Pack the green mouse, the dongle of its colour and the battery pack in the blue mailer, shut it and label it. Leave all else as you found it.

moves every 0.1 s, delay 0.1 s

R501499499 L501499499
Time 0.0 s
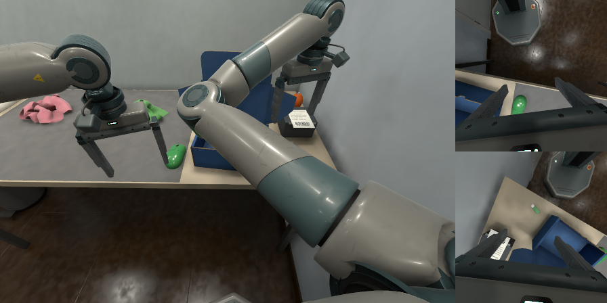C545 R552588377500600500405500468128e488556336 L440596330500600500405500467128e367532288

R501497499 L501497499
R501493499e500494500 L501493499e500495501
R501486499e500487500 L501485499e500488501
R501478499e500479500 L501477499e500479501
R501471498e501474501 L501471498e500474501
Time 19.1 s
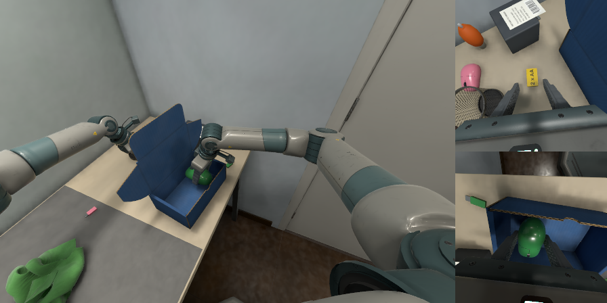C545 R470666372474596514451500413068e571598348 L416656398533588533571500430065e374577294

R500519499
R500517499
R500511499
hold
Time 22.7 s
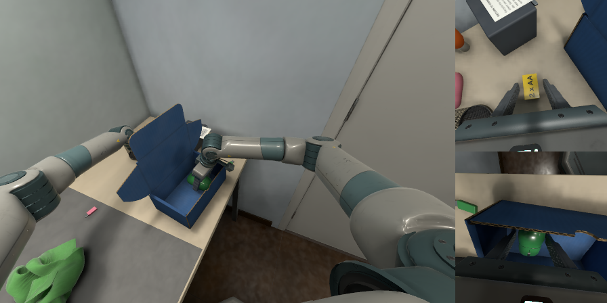C545 R469671372474596515450500413080e570601347 L423672404535588531567500426065e389588301

hold
hold
hold
hold
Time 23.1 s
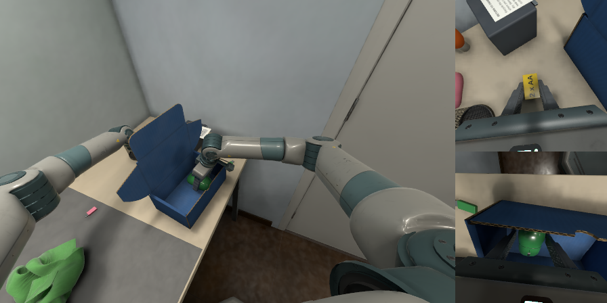C545 R469671372474596515450500413080e570601347 L423672404535588531567500425038e389588301

L500499498500500500492
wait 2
R500485499 L500481497499498500500
R500469499 L500463497499496500500
R500452499 L499443496498492501500
R500446499 L499437493497490501500
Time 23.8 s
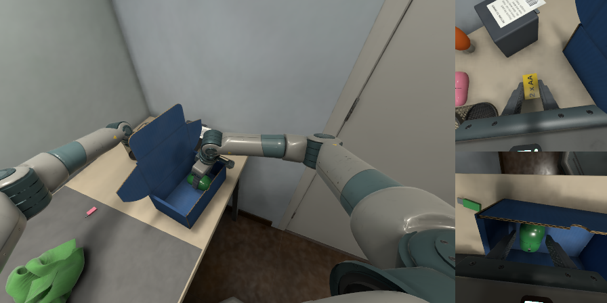C545 R470663372474596515450500413080e571597348 L423663403533589532570500428038e384581300

R502450500498504500500 L500433491496488501500
R504458503496509500500 L501432490495487501500
R507470507495515499500 L503433489495487501500
R509480509494518499500 L504433488496487501500e492454500
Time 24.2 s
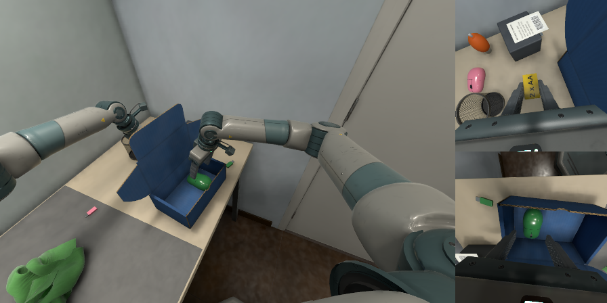C545 R471648373476596514443497418080e571590352 L423640401527591532580498440038e377566299

R511486511494519499500e496496502 L506434486497487500500e494455498
R512488511494520500500 L507434485497487500500
R512489511494520500500 L509434483497487500500
R512490511494520499500 L512435482497487501500
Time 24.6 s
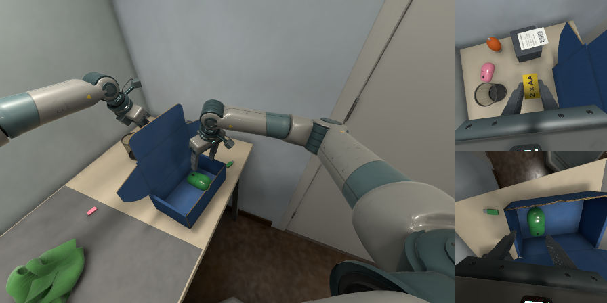C545 R474644377479597512425492434080e571589352 L425617396521592533589496454038e374550297

R513491511495519499500 L514436481497487501500
R513492512495519499500 L515437479497487501500
R514493512495520499500 L517439477497487501500
R514494512495520499500 L520440474498487501500
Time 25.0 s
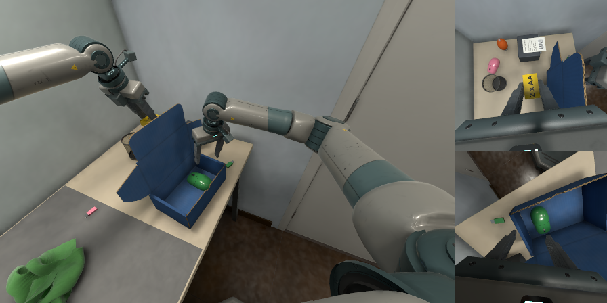C545 R479641382483598510412489454080e572587352 L430596390515593533595496468038e374535295

R514496512495520499500 L523444471498487501500
R515497512496520499500 L526447467498487501500e511459495
R515499512496520498500 L531455462498487501500
R515500512496520498500 L535465458498486501500
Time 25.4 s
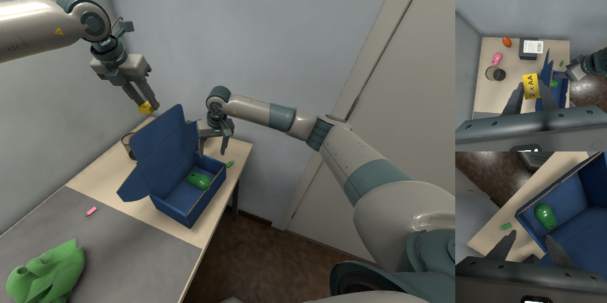C545 R484640386486599508403488477080e573586352 L438577379508594533599497484038e377521293

R515502511496520498500 L537485455499486501500
R514504511496520499463 L536505454499486501500
R514506511497520498500 L531527457499487500500
R514507510497520498500 L525542462499487500500
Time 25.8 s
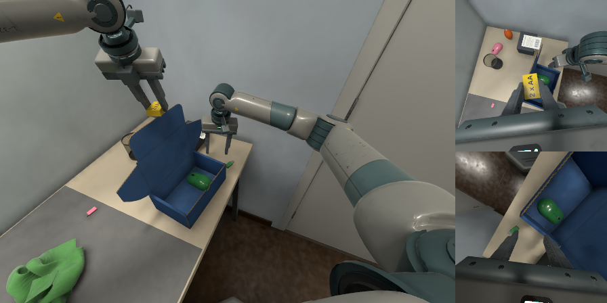C545 R489642391490599506401489502043e573587353 L451577364501594533600498501038e380514292

R513508510497520498500 L517554469499486500500e507514512
R513509509497520498500 L511560475500486501500e508519515
R513510509497520498500 L506563480500486501500e508524516
R512511508498520498500 L503564483501487501500e508530517
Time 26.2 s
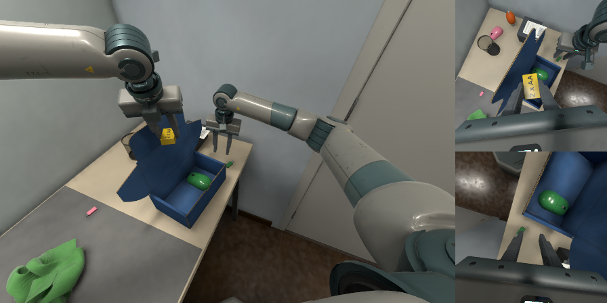C545 R493645394493600504404492526043e573588352 L455597355495594533598499517038e383519297

R512512508498520497500 L500564486501487500500e506534516
R511512507498520497500 L498565488501487500500e508538517
R511512506498520497500 L495565490501486501500e509541517
R510513506498520497500 L494565492502487501500e510544516
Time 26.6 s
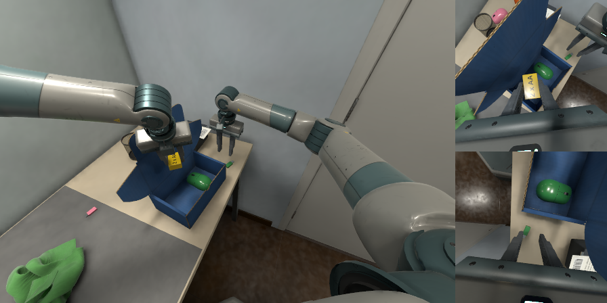C545 R497650397497600502413496548043e572590351 L455619351489594532594500533038e386531302

R510514506498520497500 L495559494502489501500e509540513
R509514505498519498500 L496550496502493501500
R506510502499513498500 L497531497501496500500
L498514497
